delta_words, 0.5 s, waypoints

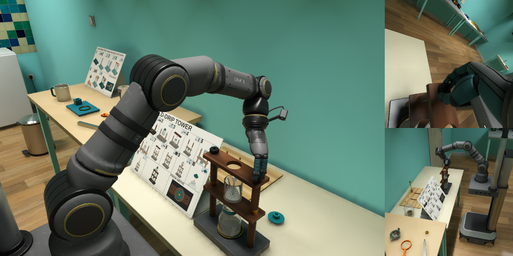R 164 415 585, 1 100 1, -13 1 -99, 21, tips 13 22 104, 18 56 105, 3 55 104. Base. Camera 708, -1 44 90, 100 1 0

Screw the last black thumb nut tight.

R cw 19 close 14t500509498i499494498m501498499 B499500500
